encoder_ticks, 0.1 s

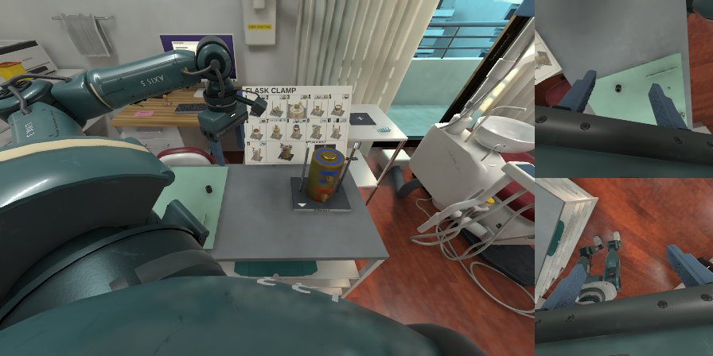R joints -15 135 43 92 -44 105 -149, 373 -303 476, 0 0 -100, 0 -100 0, 110. L joints 94 91 -81 124 -83 100 -45, 321 389 231, 1 -1 -100, -98 -18 -1, 72. Torso joints 481. Base. Head 42 45. Camera 90 55 532, 52 47 -71, 67 -74 0
1882,3579,2534,3096,1542,3242,357,110,3121,3082,1125,3463,1108,3188,1532,72,481,0,0,2048,2527,2560

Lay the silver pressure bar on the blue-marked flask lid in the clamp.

1883,3583,2535,3089,1544,3246,355,110,3122,3227,1109,3510,1099,3183,1472,72,478,0,0,2048,2527,2560
